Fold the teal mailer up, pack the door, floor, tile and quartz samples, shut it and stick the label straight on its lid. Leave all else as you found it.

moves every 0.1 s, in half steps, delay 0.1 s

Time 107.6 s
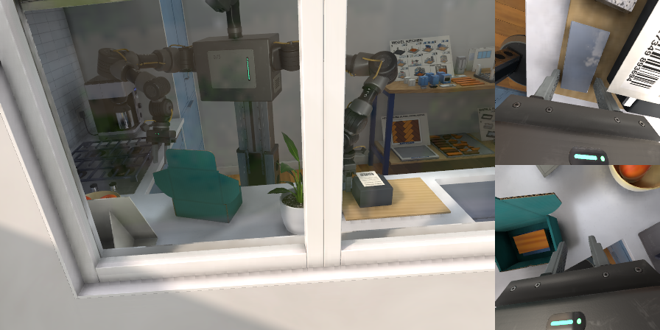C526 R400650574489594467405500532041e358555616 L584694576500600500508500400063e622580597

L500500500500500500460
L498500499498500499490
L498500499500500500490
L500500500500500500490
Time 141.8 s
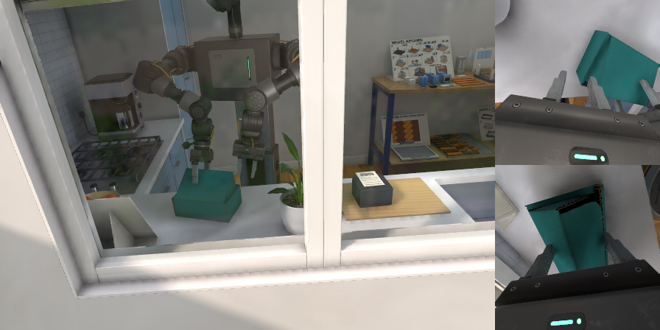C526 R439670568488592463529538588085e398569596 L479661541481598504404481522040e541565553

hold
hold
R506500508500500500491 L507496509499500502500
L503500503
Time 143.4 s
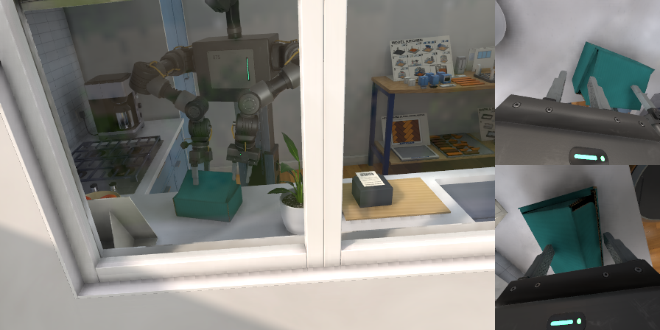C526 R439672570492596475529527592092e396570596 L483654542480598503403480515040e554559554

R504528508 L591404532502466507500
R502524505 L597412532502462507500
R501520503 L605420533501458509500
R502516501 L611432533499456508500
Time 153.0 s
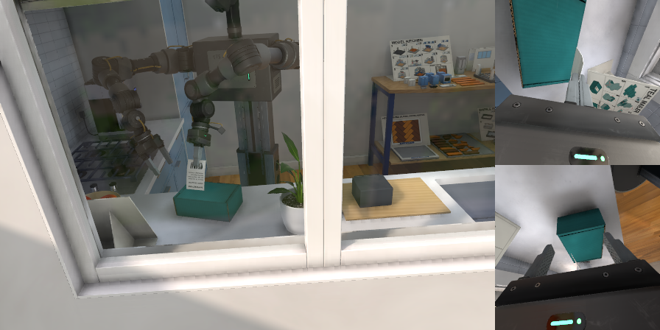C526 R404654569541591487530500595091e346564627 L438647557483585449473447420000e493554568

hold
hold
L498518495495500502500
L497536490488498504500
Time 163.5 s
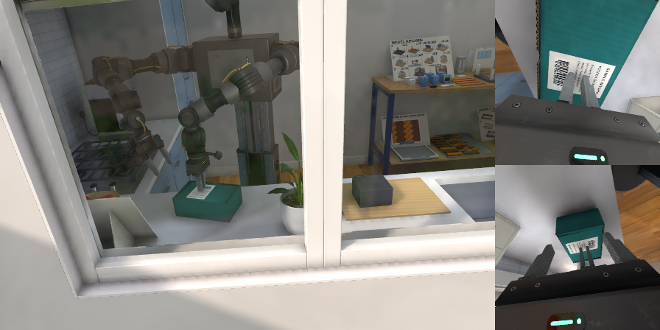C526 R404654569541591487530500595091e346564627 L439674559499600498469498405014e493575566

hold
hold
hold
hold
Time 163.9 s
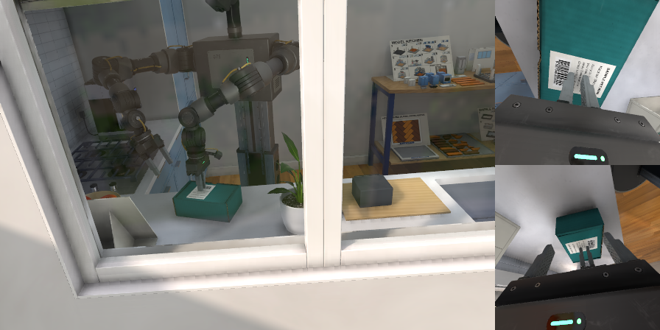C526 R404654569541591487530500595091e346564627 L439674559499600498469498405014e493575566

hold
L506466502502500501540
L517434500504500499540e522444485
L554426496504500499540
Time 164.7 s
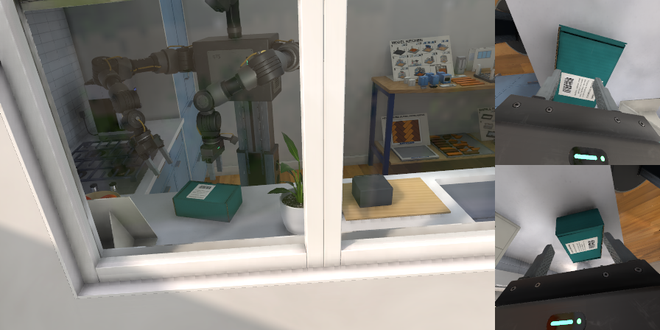C526 R404654569541591487530500595091e346564627 L466657557499600499469499405060e518560556

L626468497
L607472497
L579478498
L545488499
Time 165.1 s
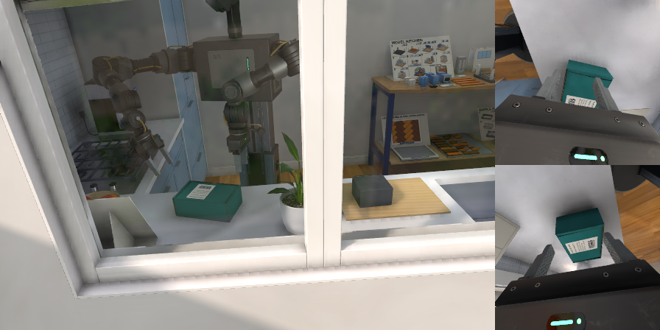C526 R404654570541591487530500595091e346564627 L485652557499600500469499405060e539554554

hold
hold
hold
hold
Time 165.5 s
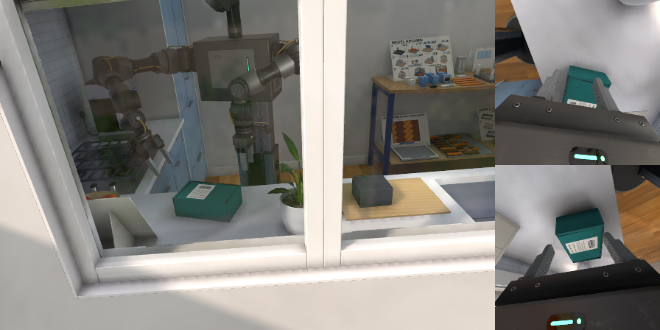C526 R404654569541591487530500595091e346564627 L487651557500600500469500405060e541554554

hold
hold
L502500501
hold
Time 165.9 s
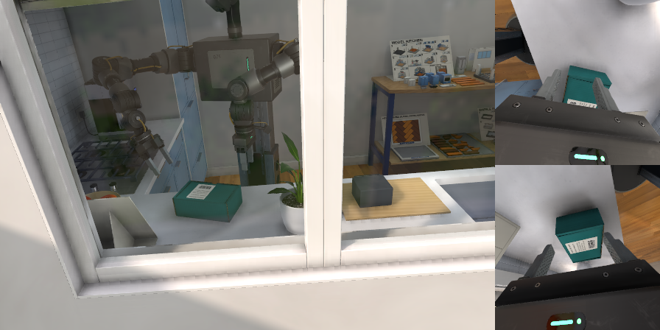C526 R404654569540591487530500595091e346564627 L487651557500600500469500405060e541554554

hold
hold
hold
hold
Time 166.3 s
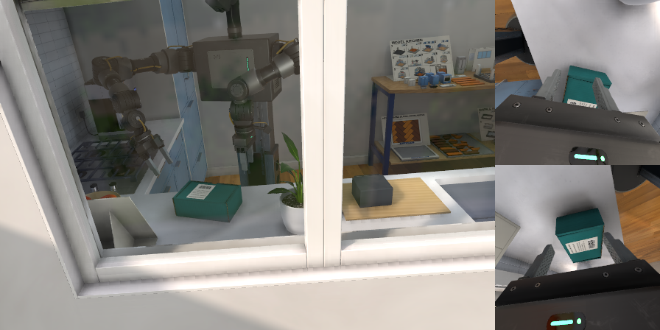C526 R404654569541591487530500595091e346564627 L487651557500600500469500405060e541554554

hold
hold
hold
hold
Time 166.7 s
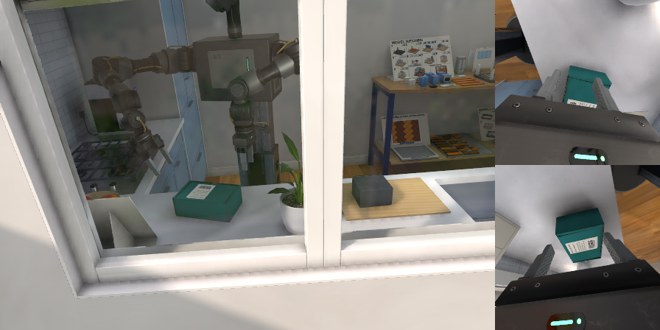C526 R404654569540591487530500595091e346564627 L487651557500600500469500405060e541554554

hold
hold
hold
hold
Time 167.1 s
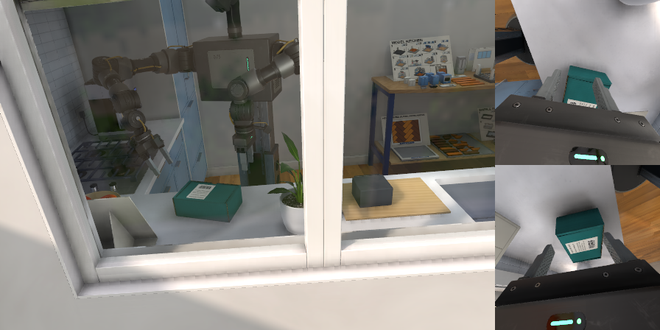C526 R404654569541591487530500595091e346564627 L487651557500600500469500405060e541554554

done
